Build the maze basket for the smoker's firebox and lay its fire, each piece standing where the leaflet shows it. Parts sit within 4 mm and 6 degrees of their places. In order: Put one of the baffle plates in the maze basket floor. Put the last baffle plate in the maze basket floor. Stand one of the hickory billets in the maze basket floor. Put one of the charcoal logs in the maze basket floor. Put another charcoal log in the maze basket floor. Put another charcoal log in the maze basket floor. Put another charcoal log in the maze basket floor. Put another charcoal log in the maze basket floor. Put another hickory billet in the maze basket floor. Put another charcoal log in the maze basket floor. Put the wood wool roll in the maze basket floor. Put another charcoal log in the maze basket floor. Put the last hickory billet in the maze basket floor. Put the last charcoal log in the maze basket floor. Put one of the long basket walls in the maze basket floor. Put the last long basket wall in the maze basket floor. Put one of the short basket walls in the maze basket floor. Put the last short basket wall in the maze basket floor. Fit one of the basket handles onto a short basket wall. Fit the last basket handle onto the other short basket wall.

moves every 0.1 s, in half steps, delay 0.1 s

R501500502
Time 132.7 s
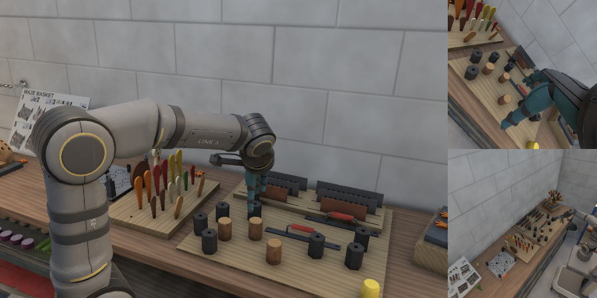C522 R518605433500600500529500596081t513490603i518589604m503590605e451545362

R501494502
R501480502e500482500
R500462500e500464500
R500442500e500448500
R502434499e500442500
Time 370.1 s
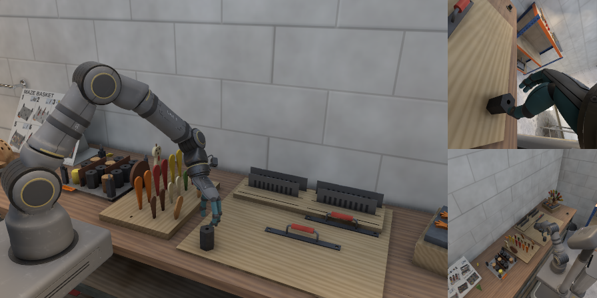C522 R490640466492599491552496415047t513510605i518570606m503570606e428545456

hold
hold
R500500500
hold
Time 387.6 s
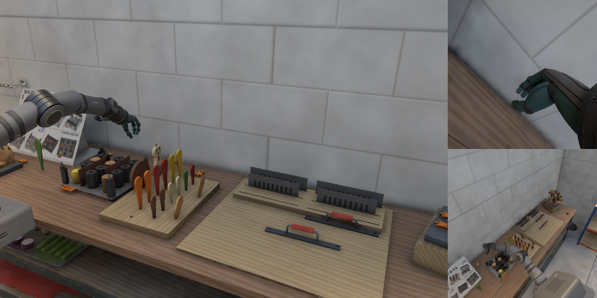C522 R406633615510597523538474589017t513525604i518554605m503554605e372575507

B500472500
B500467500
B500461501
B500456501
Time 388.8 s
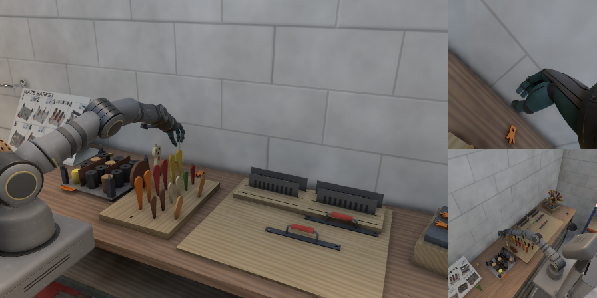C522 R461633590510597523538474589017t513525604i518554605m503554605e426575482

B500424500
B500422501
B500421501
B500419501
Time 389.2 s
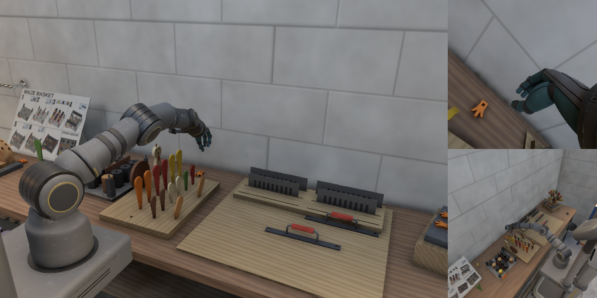C522 R489633577510597523538474589017t513525604i518554605m503554605e454575469

B500419500
B500418500
B500419501
B500420501
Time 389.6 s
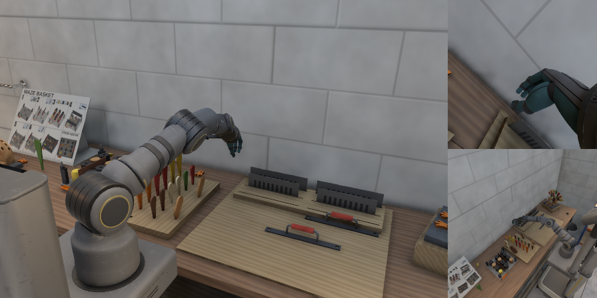C522 R515633566510597523538474589017t513525604i518554605m503554605e477575459

B500421501
B500422500
B500425500
B500427500
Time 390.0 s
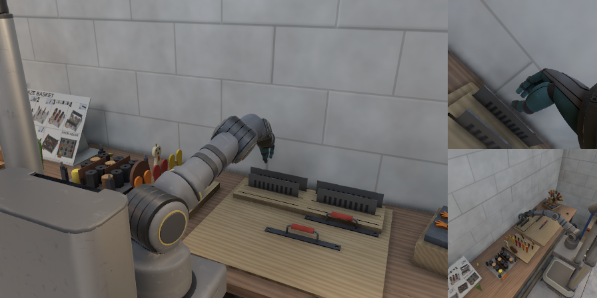C522 R547633551510597524538474589017t513525604i518554605m503554605e512575443

B500430501
B501433501
B500437501
B500440500
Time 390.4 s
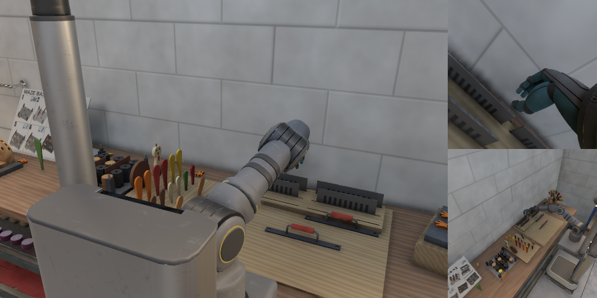C522 R571633540510597524538474589017t513525604i518554605m503554605e537575432

B500444500
B500449500
B500454501
B500459501
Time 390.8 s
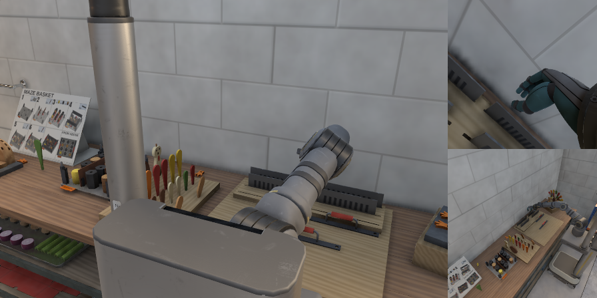C522 R590633532510597524538474589017t513525604i518554605m503554605e556575423

B500464500
B500469500
B500475500
B500481500
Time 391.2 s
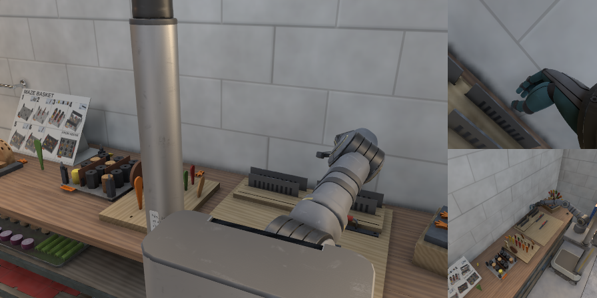C522 R601633526510597524537474589017t513525604i518554605m503554605e568575418

B500487500
B500492500
hold
hold
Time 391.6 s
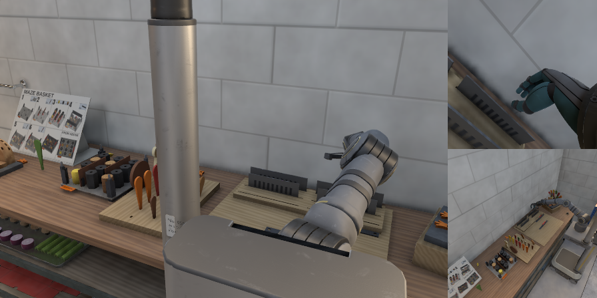C522 R605633525510597524537474589017t513525604i518554605m503554605e571575417

hold
R504518495500502500500
R508538490500504500500t500503500i500498500m500498500
R508558490t500505500i500495500m500495500
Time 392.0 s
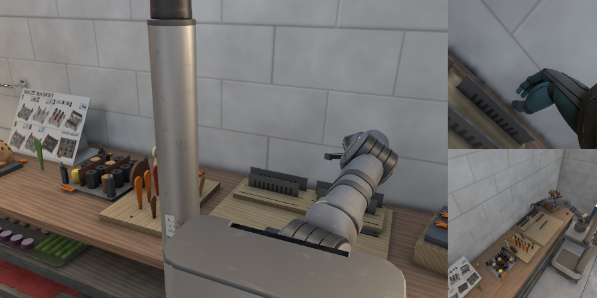C522 R605635525510597523538474589016t513525604i518553605m503554605e571575417

R506564494t500505500
R502560496t500505500i500495500m500495500
R500548500t500504500i500495500m500495500
R502530499t500504500i500495500m500495500
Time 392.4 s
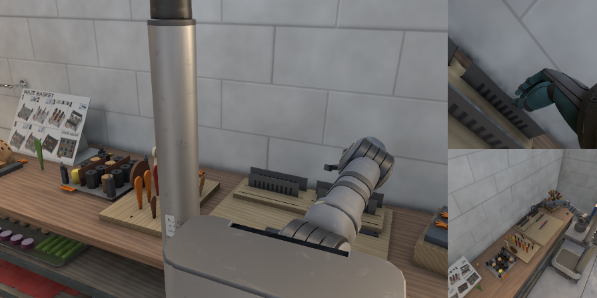C522 R606644524510597523539474589005t513531605i518547605m503548605e571578418

R502516499t500504500i500494500m500495500
Rt500501500i500497500
Rt500504498i499496498m500499499
Rt501509496i499494496m500499498
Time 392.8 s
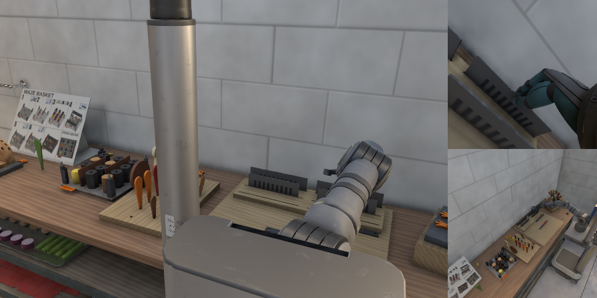C522 R606646524510597523539474588000t513532605i518545606m503545606e570580419

Rt501513495i499494496m500499498
Rt501512496m500498499
Ri499492497m501496499
hold
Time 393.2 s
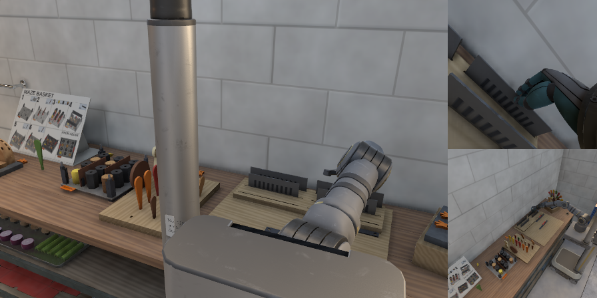C522 R606646524510597523539475589000t513534604i517545605m503545605e570580419

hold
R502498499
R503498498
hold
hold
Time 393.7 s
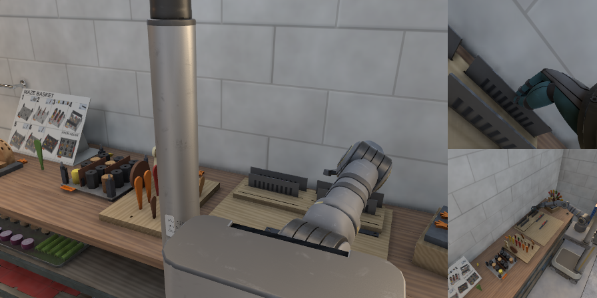C522 R606646524511597523539475589000t513534604i517545606m504545605e570580419

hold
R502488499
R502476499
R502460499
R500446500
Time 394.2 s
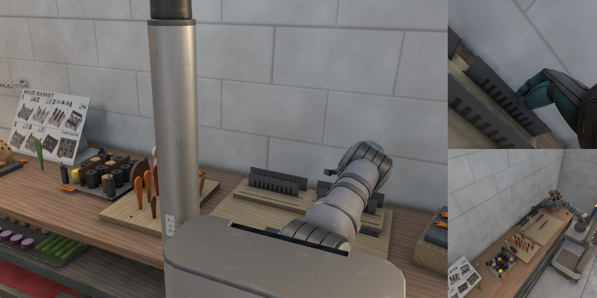C522 R606645524511597523539475589000t513533604i517545606m504545605e571578418

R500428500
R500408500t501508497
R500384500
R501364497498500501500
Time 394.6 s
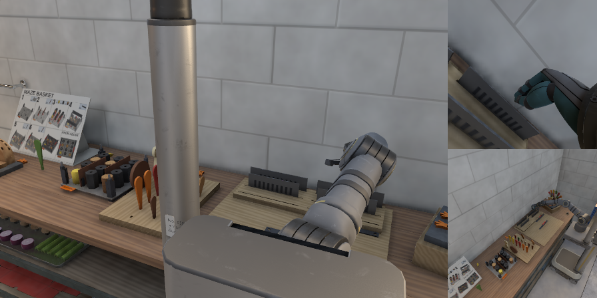C522 R606634524511597523539474588000t512536603i517543605m504543604e571573416

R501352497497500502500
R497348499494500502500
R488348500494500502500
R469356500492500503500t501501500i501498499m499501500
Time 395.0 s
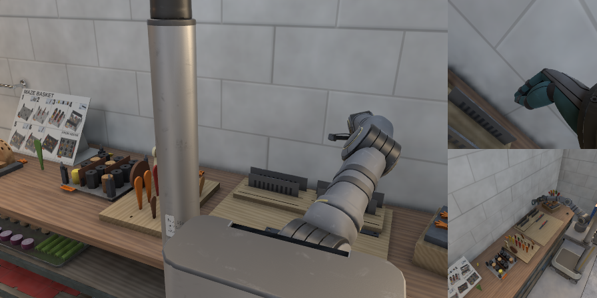C522 R606612524510597522539476589000t512536603i517543605m504543604e569568415

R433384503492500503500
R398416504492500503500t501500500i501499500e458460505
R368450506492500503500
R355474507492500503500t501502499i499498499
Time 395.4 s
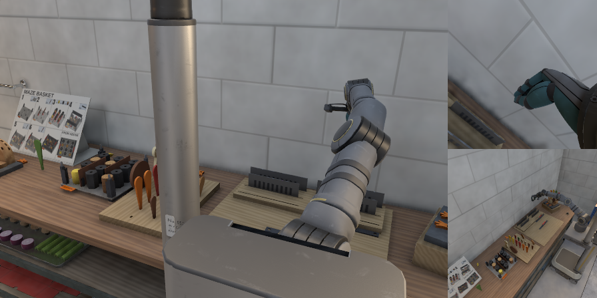C522 R596595524509598518540480590000t512535604i518544605m503543604e563563416

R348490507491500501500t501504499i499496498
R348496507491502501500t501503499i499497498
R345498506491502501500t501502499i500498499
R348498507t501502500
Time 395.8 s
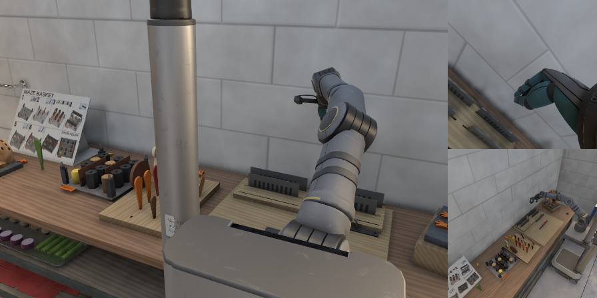C522 R574593525509599513540484590000t512535604i517543605m503544604e554557416

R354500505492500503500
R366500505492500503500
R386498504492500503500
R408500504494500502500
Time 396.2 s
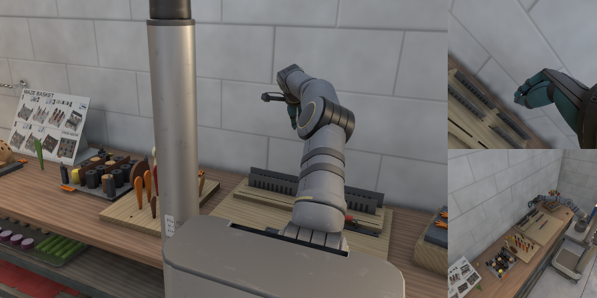C522 R552593526508599510541488591000t512535604i518544605m503544604e545557419

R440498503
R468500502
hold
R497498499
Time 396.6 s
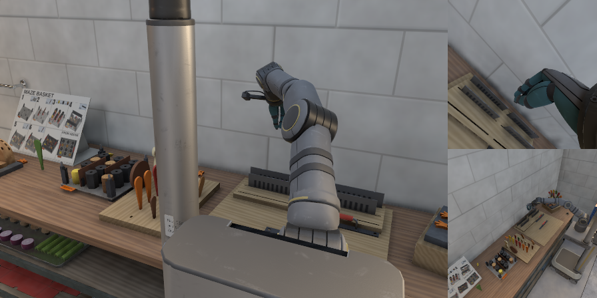C522 R542593527507599507541490591000t512536604i518544605m503544604e541558421

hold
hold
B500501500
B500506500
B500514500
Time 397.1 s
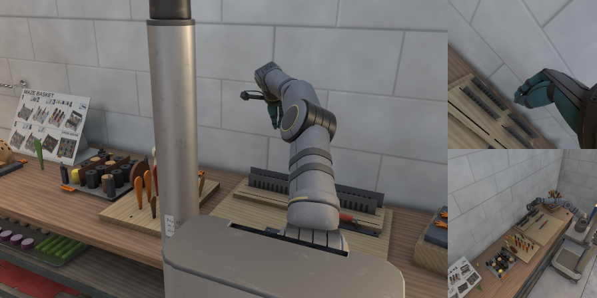C522 R541593527507599507541490591000t512536604i518544605m503544604e540558421

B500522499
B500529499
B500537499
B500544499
